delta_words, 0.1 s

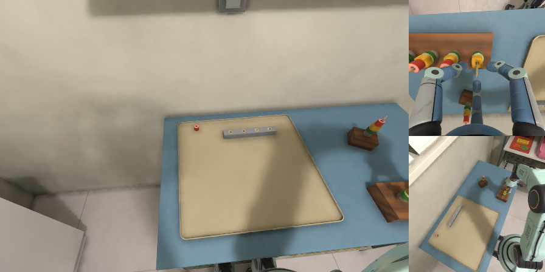R 660 507 217, 0 100 0, -89 0 45, 41, tips 0 -29 147, 24 15 147, -25 14 147. Base. Camera 1469, 0 79 62, 100 0 0

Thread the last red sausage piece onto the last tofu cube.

R left 12 up 33 away 6 cw 1 close 4t500504499i497498499m503498499 B500500500
